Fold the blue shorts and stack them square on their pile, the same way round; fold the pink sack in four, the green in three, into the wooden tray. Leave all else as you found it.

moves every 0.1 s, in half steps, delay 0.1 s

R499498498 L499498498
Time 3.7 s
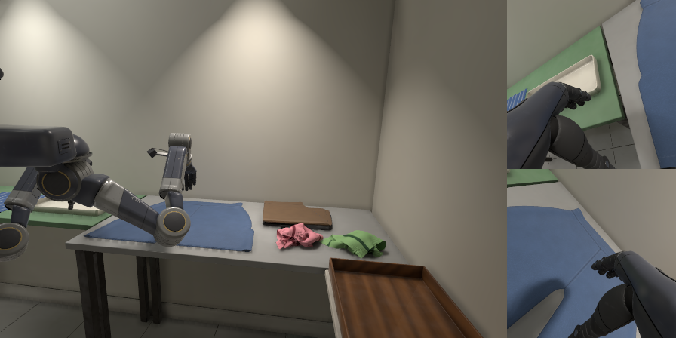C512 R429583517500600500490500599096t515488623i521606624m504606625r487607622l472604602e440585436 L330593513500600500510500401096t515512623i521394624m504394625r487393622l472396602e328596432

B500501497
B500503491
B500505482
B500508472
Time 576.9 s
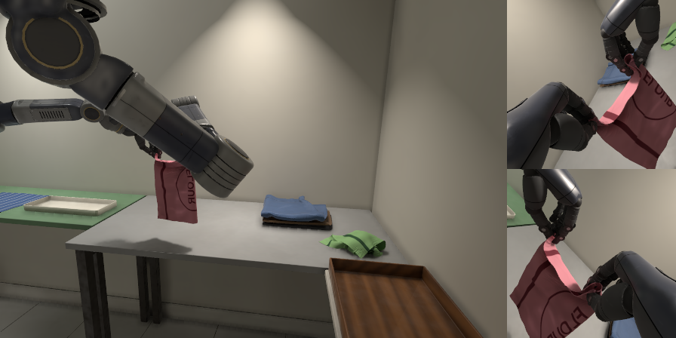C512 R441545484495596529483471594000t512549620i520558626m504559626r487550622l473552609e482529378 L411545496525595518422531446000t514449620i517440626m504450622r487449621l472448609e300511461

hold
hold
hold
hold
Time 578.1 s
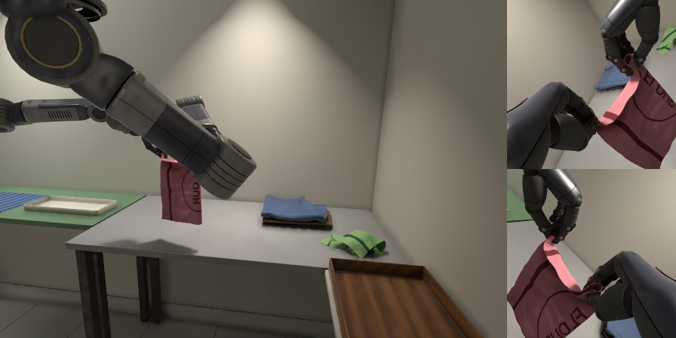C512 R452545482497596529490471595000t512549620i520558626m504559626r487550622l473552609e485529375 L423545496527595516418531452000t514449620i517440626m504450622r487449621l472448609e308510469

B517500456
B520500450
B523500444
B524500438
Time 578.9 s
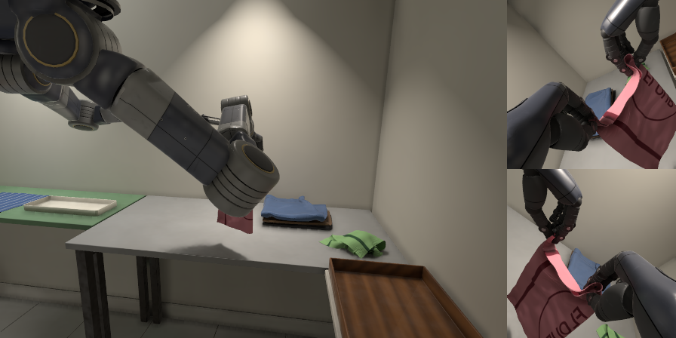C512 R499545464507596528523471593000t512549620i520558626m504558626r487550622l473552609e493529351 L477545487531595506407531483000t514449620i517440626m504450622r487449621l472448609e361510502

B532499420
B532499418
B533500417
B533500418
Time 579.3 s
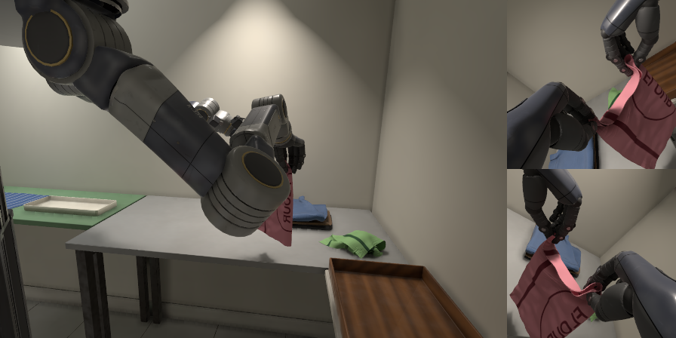C512 R527545442514596526546471584000t512549620i520558626m504558626r487550622l473552609e493529333 L512545469531595498405531507000t514449620i517441626m504450622r487449621l472448609e403510513

B532499419
B531499420
B531499422
B530500425
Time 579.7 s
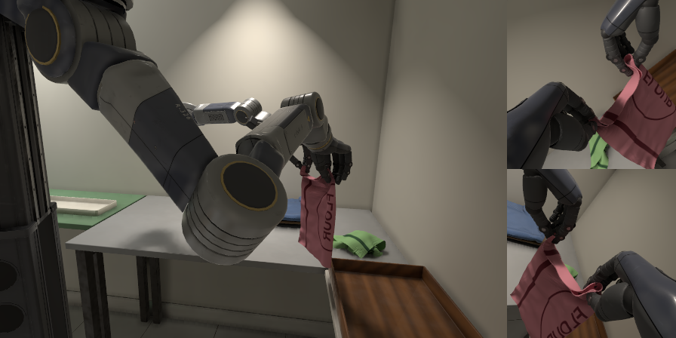C512 R551545410521596521567471569000t512549620i520558626m504558626r487550622l473552609e489529317 L543545441529595489411531532000t514449620i517441626m504450622r487449621l472448609e446510513

B528500429
B526500433
B524500439
B522500444
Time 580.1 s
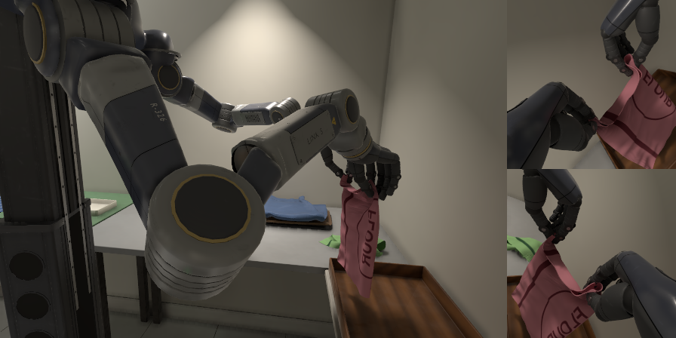C512 R561545386524596517578471556000t512549620i520558626m504558626r487550622l473552609e483529304 L559545418527595485418531547000t514449620i517441626m504450622r487449621l472448609e480510505

B520500450
B517500457
B514500464
B512500471
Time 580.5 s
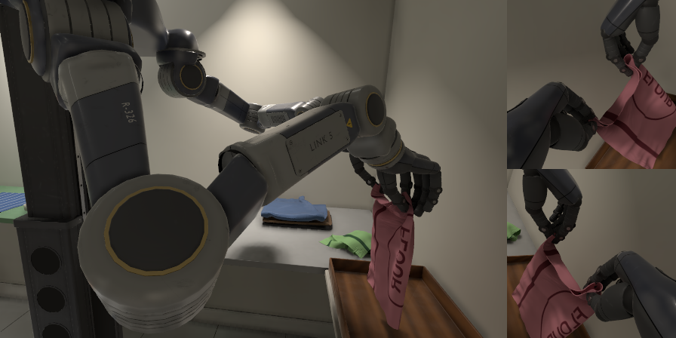C512 R566545367526596514585471545000t512549620i520558626m504558626r487550622l473552609e477529296 L568545399524595481425531558000t514449620i517441626m504450622r487449621l472448609e502510495

B509501479
B505501487
B502500494
hold
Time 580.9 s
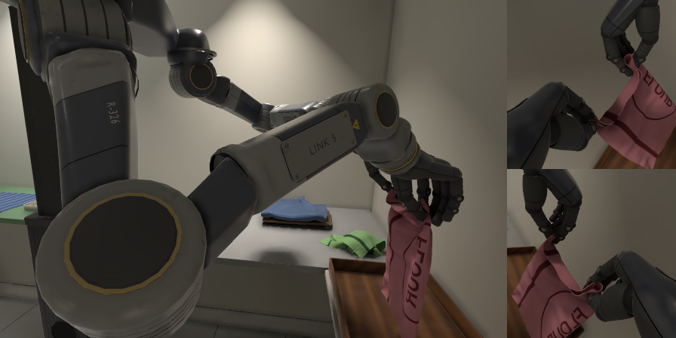C512 R567545361527596512587471541000t512549620i520558626m504558626r487550622l473552609e475529294 L571545392524595480428531562000t514449620i517441626m504450622r487449621l472448609e509510492

hold
hold
hold
hold
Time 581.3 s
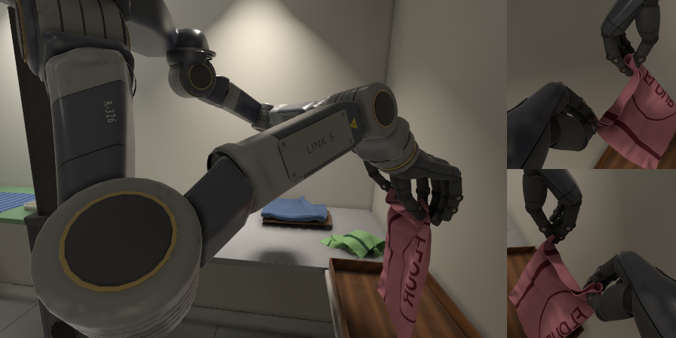C512 R567545361527596512587471541000t512549620i520558626m504558626r487550622l473552609e475529294 L571545392524595480428531562000t514449620i517441626m504450622r487449621l472448609e509510492

hold
hold
hold
hold
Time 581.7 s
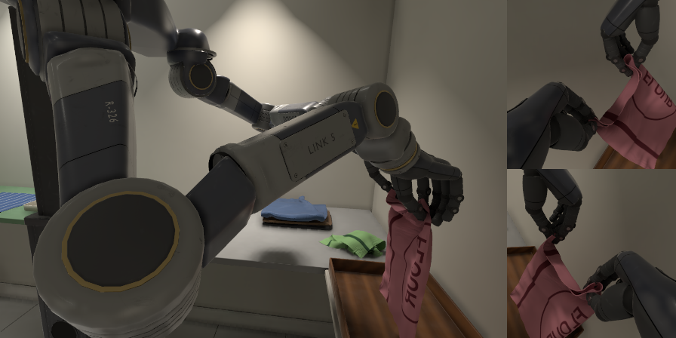C512 R567545361527596512587471541000t512549620i520558626m504558626r487550622l473552609e475529294 L571545392524595480428531562000t514449620i517441626m504450622r487449621l472448609e509510492

hold
hold
hold
hold
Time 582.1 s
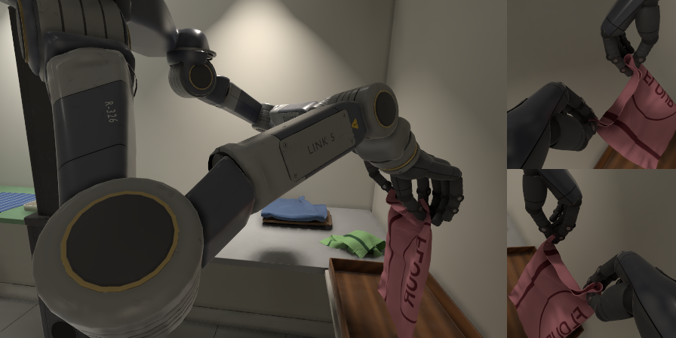C512 R567545361527596512587471541000t512549620i520558626m504558626r487550622l473552609e475529294 L571545392524595480428531562000t514449620i517441626m504450622r487449621l472448609e509510492

hold
hold
hold
hold
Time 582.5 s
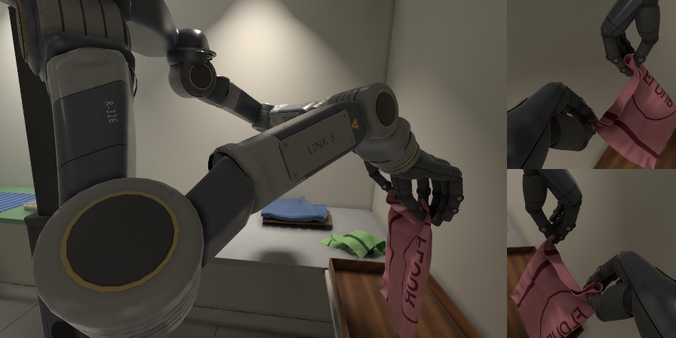C512 R567545361527596512587471541000t512549620i520558626m504558626r487550622l473552609e475529294 L571545392524595480428531562000t514449620i517441626m504450622r487449621l472448609e509510492

hold
hold
hold
hold
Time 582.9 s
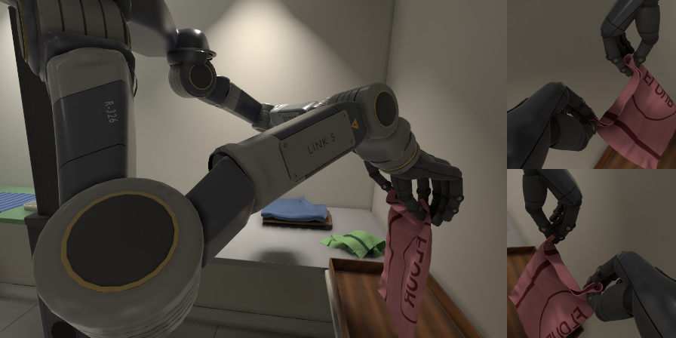C512 R567545361527596512587471541000t512549620i520558626m504558626r487550622l473552609e475529294 L571545392524595480428531562000t514449620i517441626m504450622r487449621l472448609e509510492

hold
R497506500e503508500 L497506500e502508499
R497522500e503522500 L497522500e502522499
R497538500e501536502 L498538501e502538499
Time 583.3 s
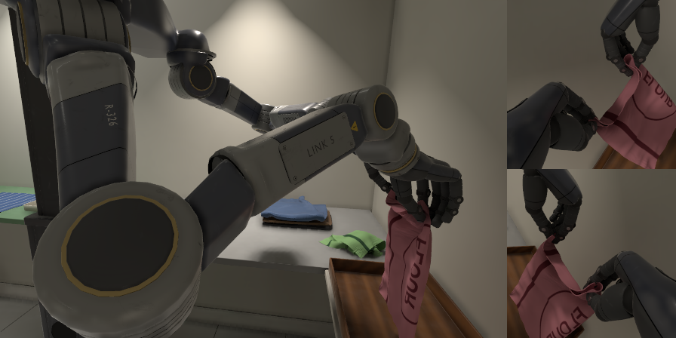C512 R566548361527596512587471541000t512549620i520558626m504558626r487550622l473552609e475531294 L571548392524595480428531562000t514449620i517441626m504450622r487449621l472448609e509513492

R498546501e500544503 L498546501e499544498
R498544501e500544503 L498544501e499544498
R498536501e503538500 L497536500e502538499
R497520500e506526498 L497520500e504524499
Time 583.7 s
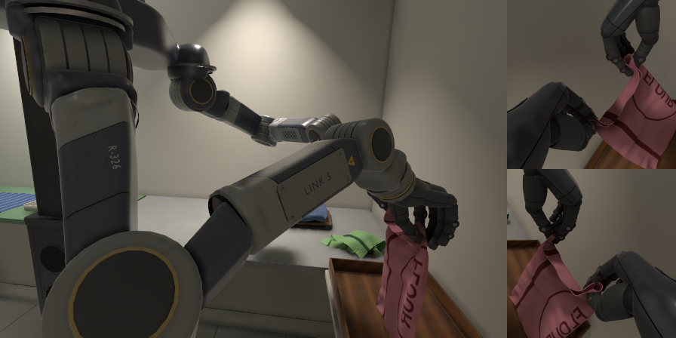C512 R567557361527596512587471541000t512549620i520558626m504558626r487550622l473552609e475541294 L571557392524595480427531561000t514449620i517441626m504450622r487449621l472448609e509522491

hold
hold
hold
hold
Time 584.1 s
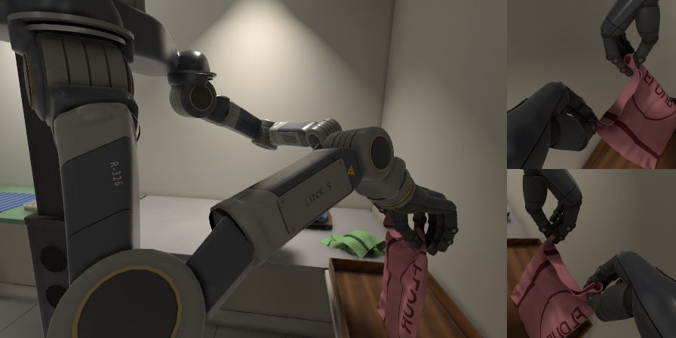C512 R567557361527596512586471541000t512549620i520558626m504558626r487550622l473552609e475542294 L571557392524595480428531562000t514449620i517441626m504450622r487449621l472448609e509523491

hold
L498500501
hold
R500500497 L502500499
R504502495 L504502495
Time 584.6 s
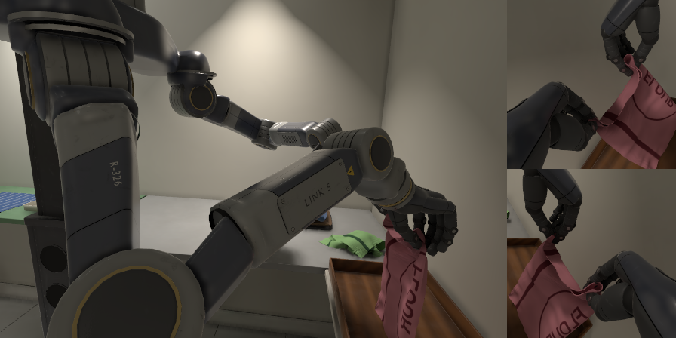C512 R567558361527596512587471541000t512549620i520558626m504558626r487550622l473552609e475542294 L571558392524595480428531562000t514449620i517441626m504450622r487449621l472448609e509524491

R507502492 L509502491501502502500
R510504490500502500500 L513504491
R513506488 L516504491
R515508489 L516506491500502500500
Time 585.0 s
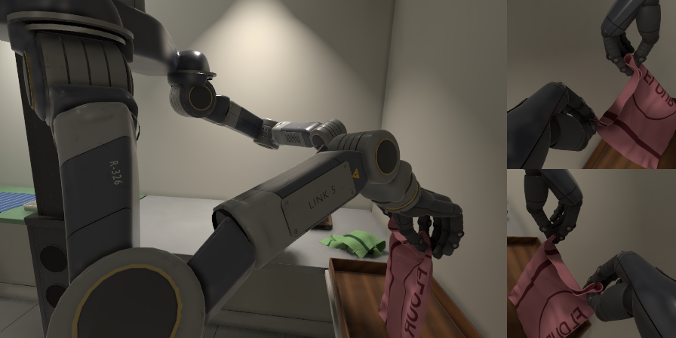C512 R569559359527596512587471540000t512549620i520558626m504558626r487550622l473552609e476541294 L573559390523595480428530562000t514449620i517441626m504450622r487449621l472448609e511523489

R516508491 L517508493
R517508493 L517508493
R516508495 L516508495
R515510497 L518510497
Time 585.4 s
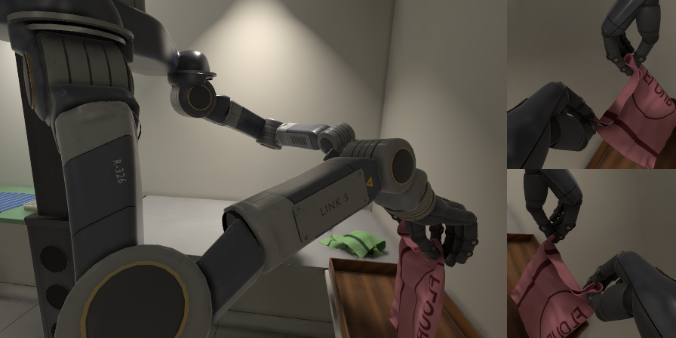C512 R573561357526596512587471540000t512549620i520558626m504558626r487550622l473552609e477541294 L578561389522595480428530563000t514449620i517441626m504450622r487449621l472448609e513523486

R516510498 L518512497
R518510497 L516512498
R518512497 L516512498
R516512498 L516512498e512490489
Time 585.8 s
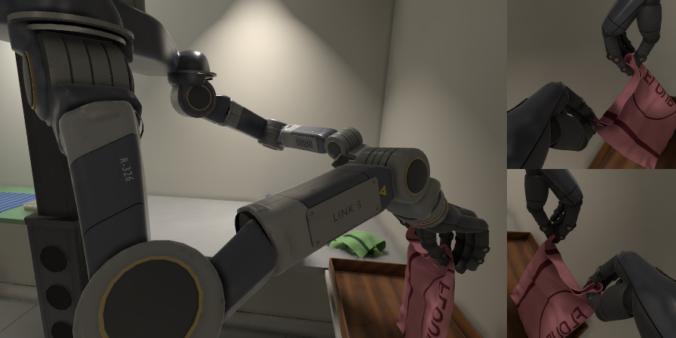C512 R577563356526596512587471540000t512549620i520558626m504558626r487550622l473552609e479541296 L582563388522595480428530563000t514449620i517441626m504450622r487449621l472448609e515523484

R515514497 L516514498e512490489
R515514497 L516512498e508498487
R516514498 L514514499e507502485
R514514499 L514514499e508500487
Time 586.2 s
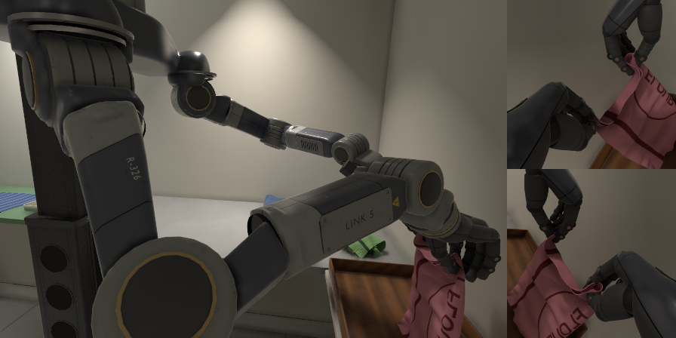C512 R581567356526596512587471540000t512549620i520558626m504558626r487550622l473552609e481540297 L586567387522595480428530563000t514449620i517441626m504450622r487449621l472448609e516522482

R513514498 L514516499e508502487
R513514498 L513512498502500499500e507502485
R510512497 L510512497e505502486
R506508498 L507508500e506498491
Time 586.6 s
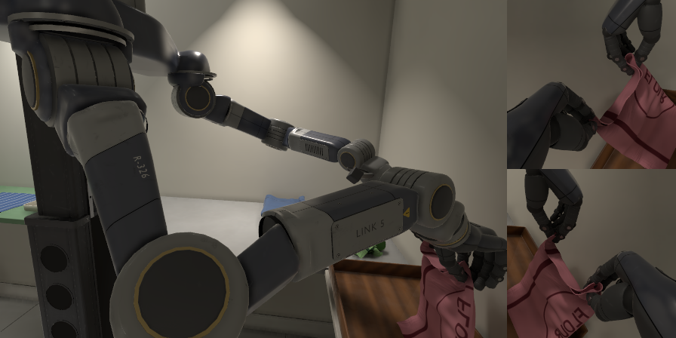C512 R585570355526596512587471540000t512549620i520558626m504558626r487550622l473552609e483540298 L590570387522596481428530563000t514449620i517441626m504450622r487449621l472448609e517522480

R504506499 L503506500e504502492
R503502500 L502502499
L500502500
hold
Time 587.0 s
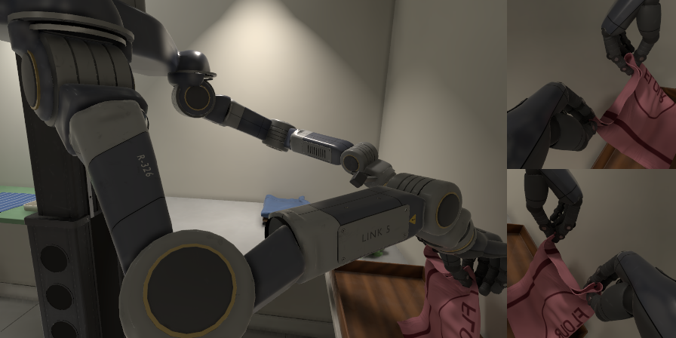C512 R586572355527596512587471540000t512549620i520558626m504558626r487550622l473552609e483540299 L591572387522596481428530563000t514449620i517441626m504450622r487449621l472448609e518523479

hold
hold
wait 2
R497498502 L497498502
hold
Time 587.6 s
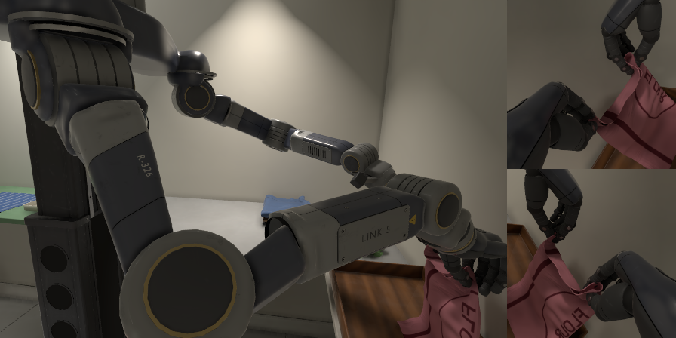C512 R586572355527596512587471540000t512549620i520558626m504558626r487550622l473552609e483540299 L591572387523596481428530563000t514449620i517441626m504450622r487449621l472448609e518523479

L497498502
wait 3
R496496501 L493496500
R491492501 L491492501
R487488502 L487488502
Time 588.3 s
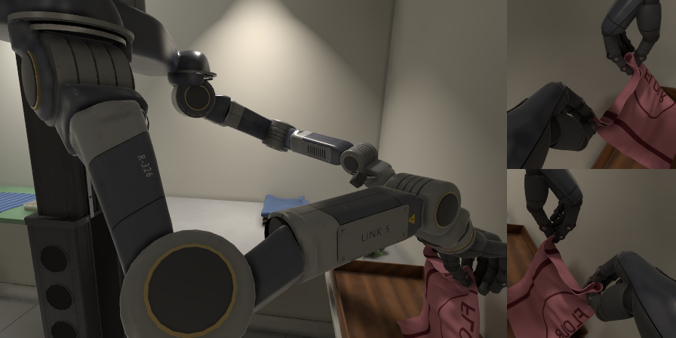C512 R586571355526596512587471540000t512549620i520558626m504558626r487550622l473552609e483540299 L591571387523596481428530563000t514449620i517441626m504450622r487449621l472448609e517523480

R484486502500502500500 L484486502498502501500
R481484501 L480484503
R477482502e493496490 L477482502501500502500
R475482503 L474480502
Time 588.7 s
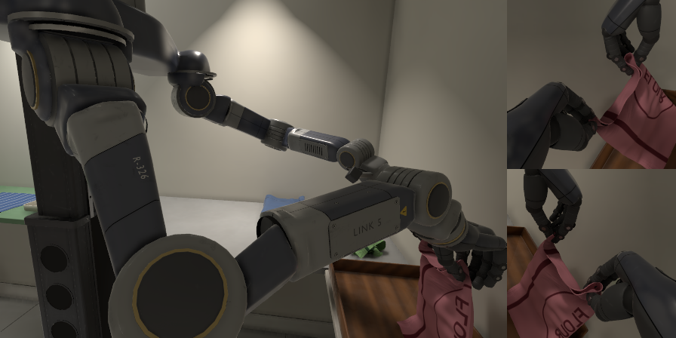C512 R583568356527596512587471539000t512549620i520558626m504558626r487550622l473552609e481541297 L587568388522596480428529563000t514449620i517441626m504450622r487449621l472448609e516522482

R475482503 L474480502
R474482504 L474482502500502500500
R474482504 L474484504
R474484504 L474484504
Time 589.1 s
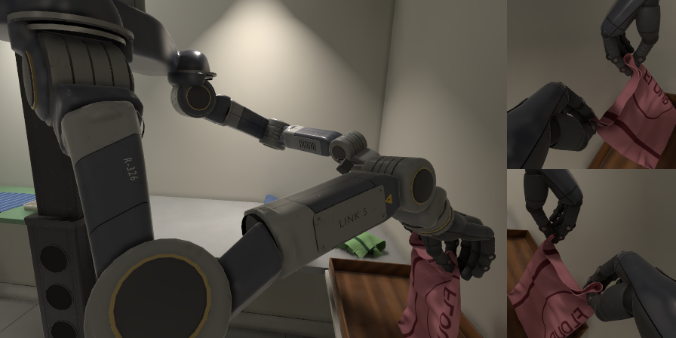C512 R577565356527596512587471539000t512549620i520558626m504558626r487550622l473552609e478541296 L582564388521596481429529564000t514449620i517441626m504450622r487449621l472448609e515522485

R474484504 L474484504
R474482504 L472482503
R472482503 L474482504e495494511
R471486504 L471486504e495494511
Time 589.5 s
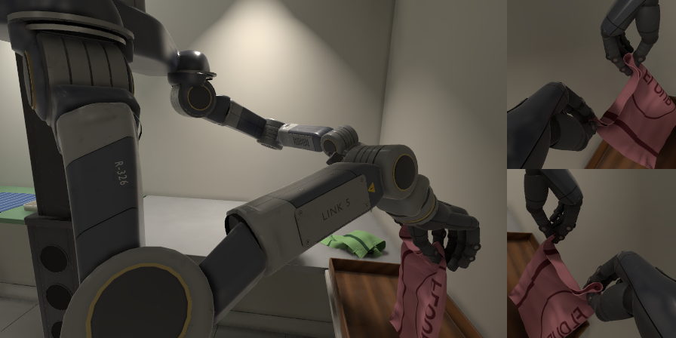C512 R572561357527596512587471539000t512549620i520558626m504558626r487550622l473552609e476542294 L577561389522596480429529564000t514449620i517441626m504450622r487449621l472448609e513522487

R471490504 L471490504e494498509
R471494504 L471494504e491504509
R472498506 L471498504e491506509
R474500504 L474500504e491506509
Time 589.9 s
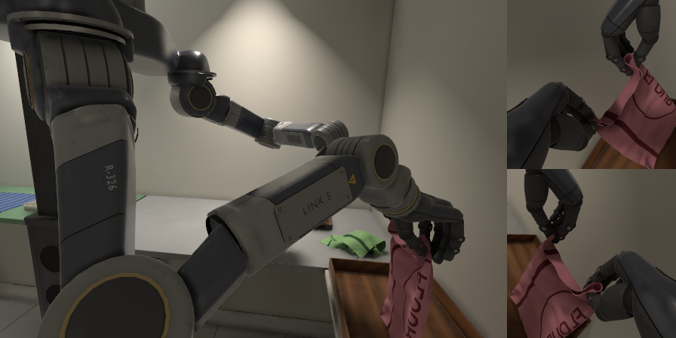C512 R566559358527596512587471539000t512549620i520558626m504558626r487550622l473552609e472544294 L571559389521596481429529564000t514449620i517441626m504450622r487449621l472448609e511523490

R478500504 L478500504
R484502502 L482502503
R487502502 L487502502
hold
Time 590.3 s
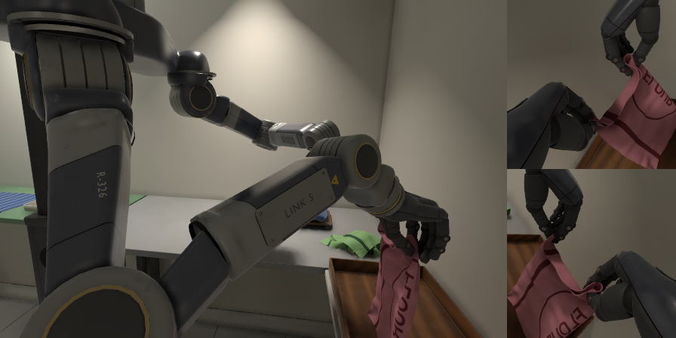C512 R562560359527596512587471539000t512549620i520558626m504558626r487550622l473552609e470546294 L567560390521596481429529564000t514449620i517441626m504450622r487449621l472448609e509524491

hold
hold
hold
hold
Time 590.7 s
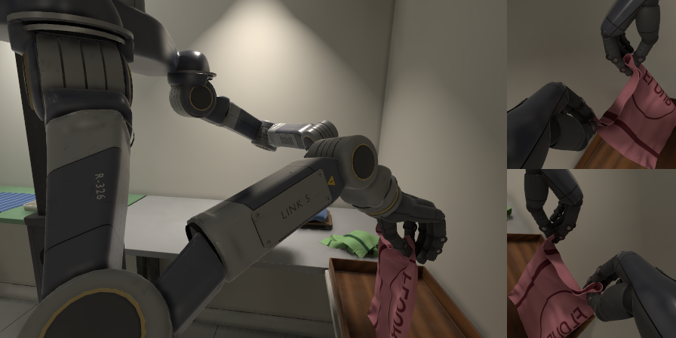C512 R562560359526596512587471539000t512549620i520558626m504558626r487550622l473552609e469546294 L566560390521596481429529564000t514449620i517441626m504450622r487449621l472448609e509524491

hold
hold
hold
hold
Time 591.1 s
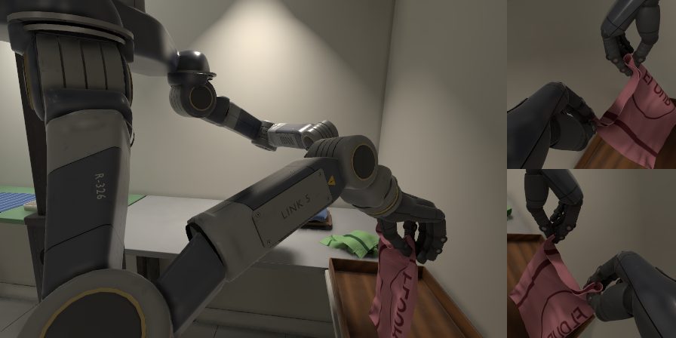C512 R562560359526596512587471539000t512549620i520558626m504558626r487550622l473552609e469546294 L566560390521596481429529564000t514449620i517441626m504450622r487449621l472448609e509524491

hold
hold
R499502498 L498502501
R502504499 L500506500
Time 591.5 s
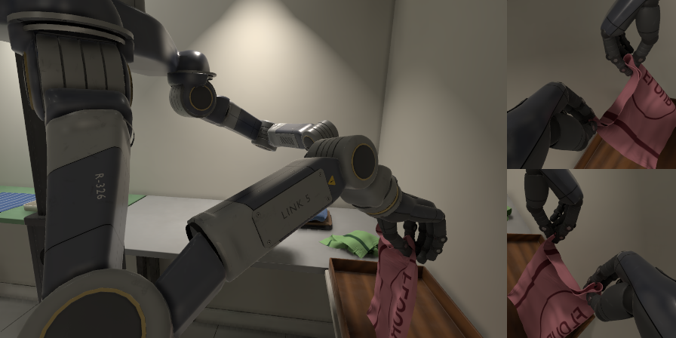C512 R562560359527596512587471539000t512549620i520558626m504558626r487550622l473552609e469546294 L566560390521596481429529564000t514449620i517441626m504450622r487449621l472448609e509524491

R504508499 L504510499
R506510498 L506510498500498500500
R509512499e503496498 L509512499
R512510499 L513510498
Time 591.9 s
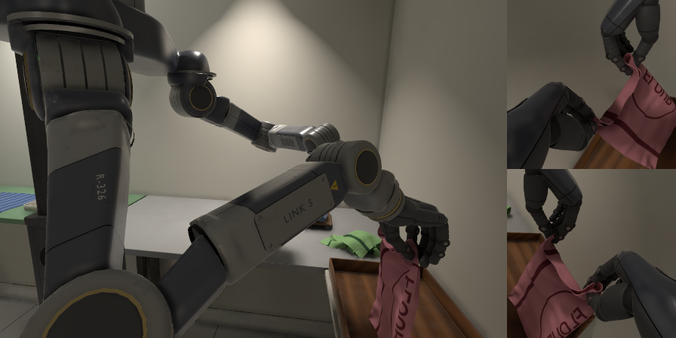C512 R563562358526596512587471539000t512549620i520558626m504558626r487550622l473552609e470546294 L568562390521596481428529563000t514449620i517441626m504450622r487449621l472448609e509526490

R515508497 L515508497
R516504495 L515506497
R518502497 L519504499499500498500
R519502499 L519502499
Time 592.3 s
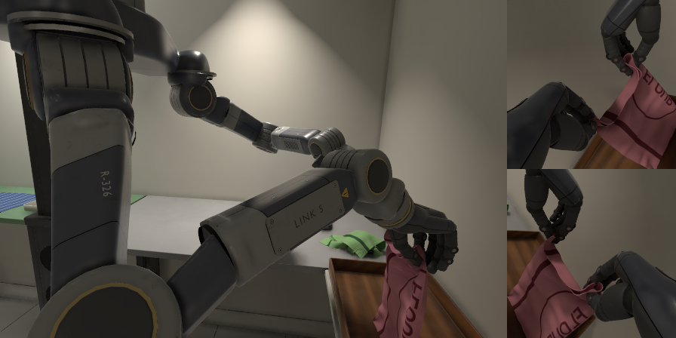C512 R567564358526596512587471539000t512549620i520558626m504558626r487550622l473552609e472544294 L572564389521596481428529563000t514449620i517441626m504450622r487449621l472448609e510526488

R520504497 L518502497
R519502496500498497500 L520502497
R519502496 L520502497e515486489
R519502496500500500500 L519502499
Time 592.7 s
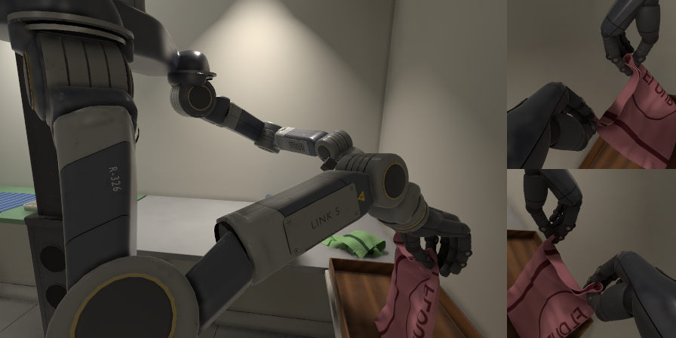C512 R572565357527595512587470540000t512549620i520558626m504558626r487550622l473552609e475543295 L577565389522596480428529563000t514449620i517441626m504450622r487449621l472448609e513524486

R519504499 L519504499
R519504499 L518504497
R518506497 L518506497
R518504497 L518506497
